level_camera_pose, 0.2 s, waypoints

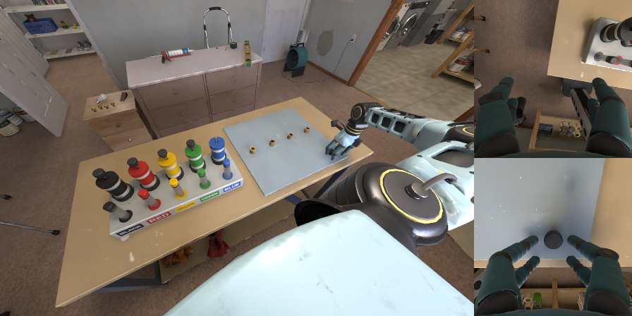R 452 557 465, 1 100 0, 90 -1 43, 42, tips 18 -29 132, 19 29 131, -19 30 131, -19 -30 131. L -521 269 33, 0 100 0, 81 0 58, 112, tips 19 66 131, 19 -66 131, -19 -66 131, -19 66 131. Base. Head -35 52. Camera 593, 0 79 62, 100 0 0
R613639366501600500590499543042t500500500i500500500m500500500r500500500 L370567258500600500581500558112t500500500i500500500m500500500r500500500 B500500500 E500500

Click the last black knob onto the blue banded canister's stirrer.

R613640366501600500590499543018t500513500i500487500m500488500r500512500
